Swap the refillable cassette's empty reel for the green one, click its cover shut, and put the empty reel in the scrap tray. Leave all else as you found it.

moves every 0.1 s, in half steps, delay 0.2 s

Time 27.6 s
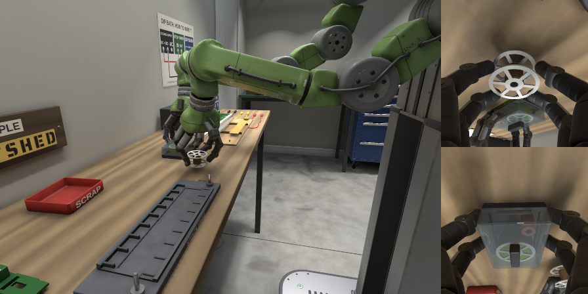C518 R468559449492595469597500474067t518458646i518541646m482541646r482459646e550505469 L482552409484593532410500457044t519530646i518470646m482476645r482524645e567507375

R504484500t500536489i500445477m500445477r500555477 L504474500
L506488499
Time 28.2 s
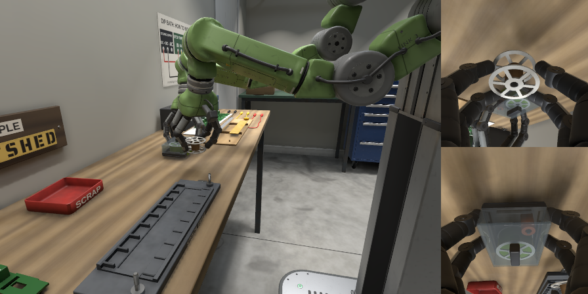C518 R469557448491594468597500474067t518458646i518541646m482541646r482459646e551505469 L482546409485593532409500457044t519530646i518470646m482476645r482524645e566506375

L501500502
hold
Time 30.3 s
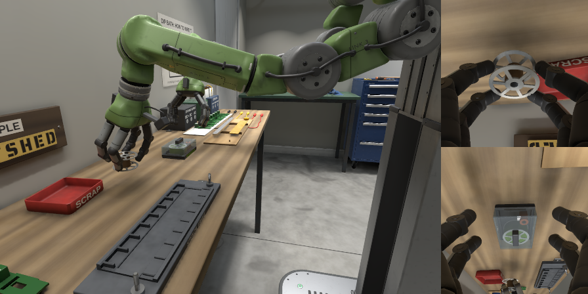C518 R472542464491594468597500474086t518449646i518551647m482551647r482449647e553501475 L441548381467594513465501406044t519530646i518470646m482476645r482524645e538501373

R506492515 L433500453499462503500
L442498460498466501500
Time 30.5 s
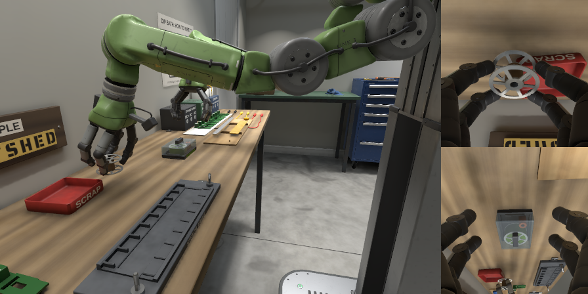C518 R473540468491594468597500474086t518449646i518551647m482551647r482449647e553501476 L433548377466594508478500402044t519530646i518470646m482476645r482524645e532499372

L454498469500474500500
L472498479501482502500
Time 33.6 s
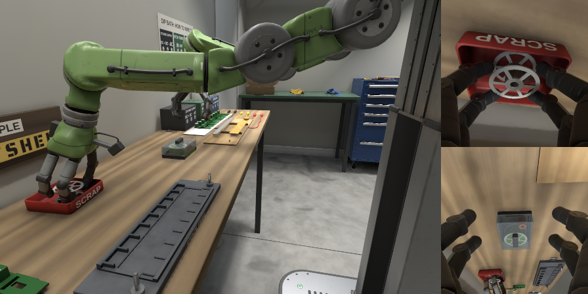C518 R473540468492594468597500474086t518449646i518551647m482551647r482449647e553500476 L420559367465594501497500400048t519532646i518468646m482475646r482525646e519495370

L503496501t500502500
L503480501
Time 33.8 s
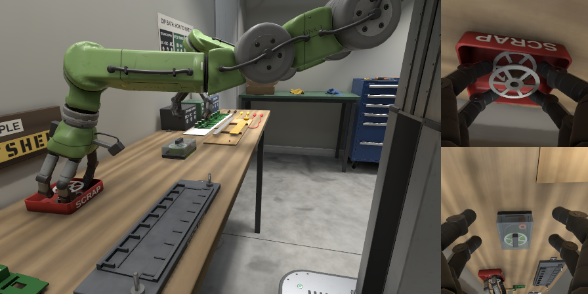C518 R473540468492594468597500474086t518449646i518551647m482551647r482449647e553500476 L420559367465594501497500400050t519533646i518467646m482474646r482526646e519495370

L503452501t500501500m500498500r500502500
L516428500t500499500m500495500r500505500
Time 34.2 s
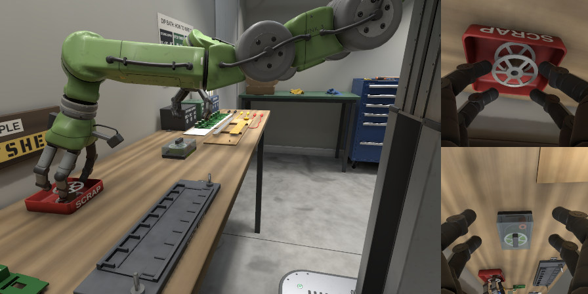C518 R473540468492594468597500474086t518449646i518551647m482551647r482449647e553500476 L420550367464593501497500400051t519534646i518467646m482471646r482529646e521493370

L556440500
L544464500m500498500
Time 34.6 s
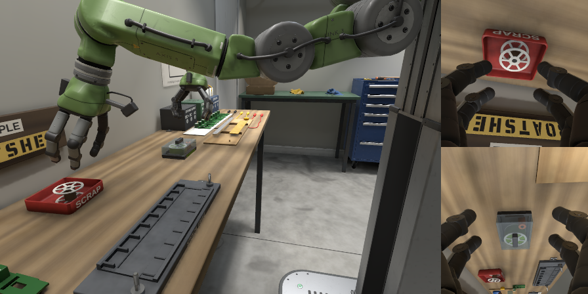C518 R474540468492594468597500474086t518449646i518551647m482551647r482449647e553500477 L430538367464593501497500400050t518533647i518467646m482467647r482533647e529495371

hold
hold
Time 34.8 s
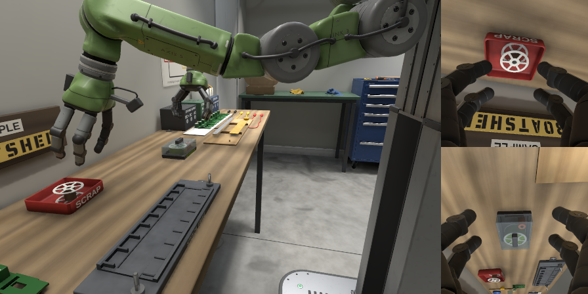C518 R473540468492594468597500474086t518449646i518551647m482551647r482449647e553500477 L431538367464593501497500400050t518533647i518467646m482467647r482533647e529495370

hold
hold
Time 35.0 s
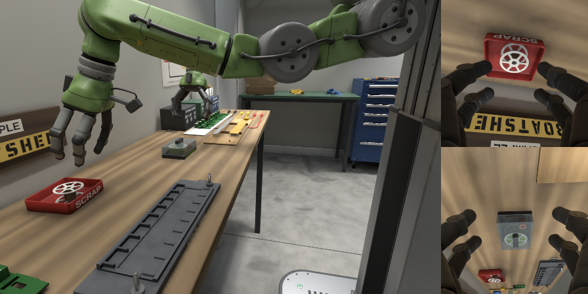C518 R473540468492594468597500474086t518449646i518551647m482551647r482449647e553500476 L431538367464593501497500400050t518533647i518467646m482467647r482533647e529495370

hold
hold
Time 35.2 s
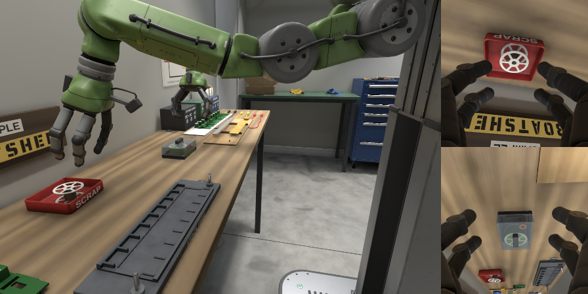C518 R473540468492594468597500474086t518449646i518551647m482551647r482449647e553500476 L431538367464593501497500400050t518533647i518467646m482467647r482533647e529495370

L501498502
hold
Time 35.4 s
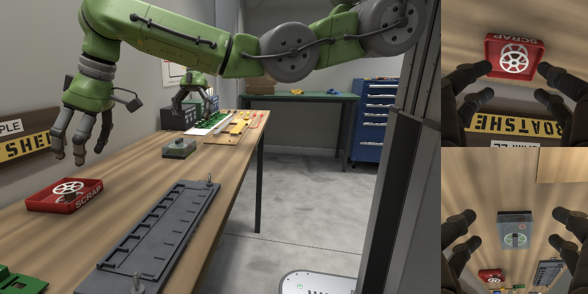C518 R473540468492594468597500474086t518449646i518551647m482551647r482449647e553500476 L431538367464593501497500400050t518533647i518467646m482467647r482533647e529495370

hold
hold
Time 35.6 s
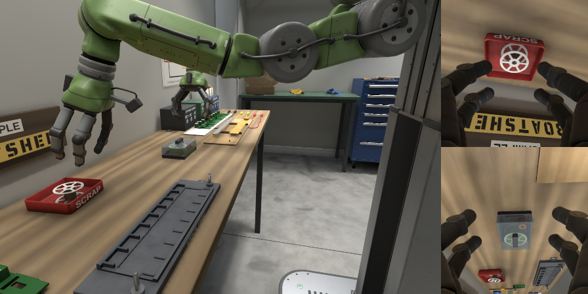C518 R473540468492594468597500474086t518449646i518551647m482551647r482449647e553500476 L431538367464593501497500400050t518533647i518467646m482467647r482533647e529494370

hold
hold
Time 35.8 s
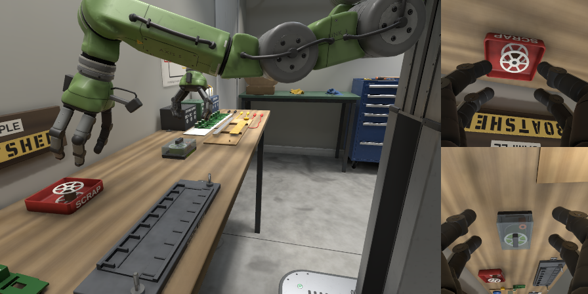C518 R473540468492594468597500474086t518449646i518551647m482551647r482449647e553500476 L431538367464593501497500400050t518533647i518467646m482467647r482533647e529494370

hold
hold
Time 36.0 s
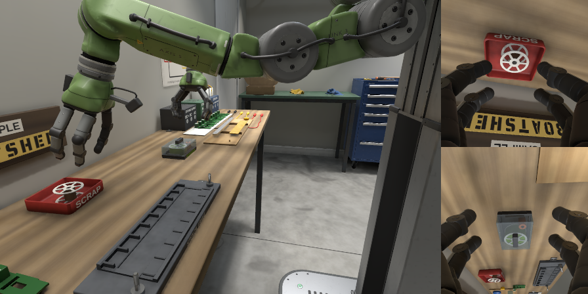C518 R473540468492594468597500474086t518449646i518551647m482551647r482449647e553500477 L431538367464593501497500400050t518533647i518467646m482467647r482533647e529494370

hold
hold
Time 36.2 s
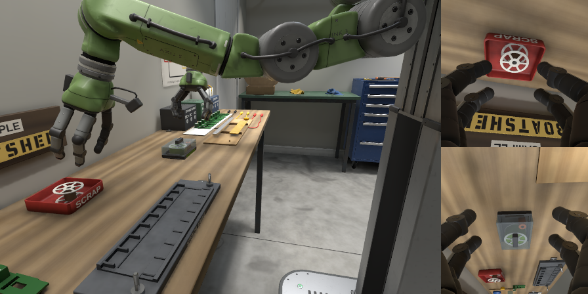C518 R473540468492594468597500474086t518449646i518551647m482551647r482449647e553500477 L431538367464593501497500400050t518533647i518467646m482467647r482533647e529494370

hold
hold
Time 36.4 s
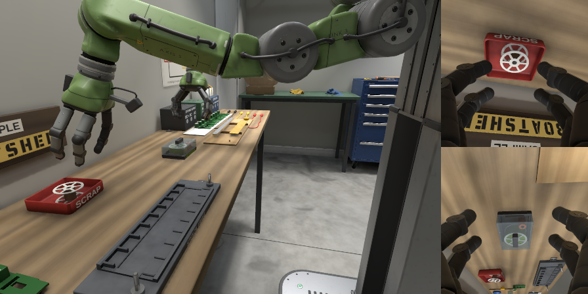C518 R473540468492594468597500474086t518449646i518551647m482551647r482449647e553500477 L431538367464593501497500400050t518533647i518467646m482467647r482533647e529494370

done
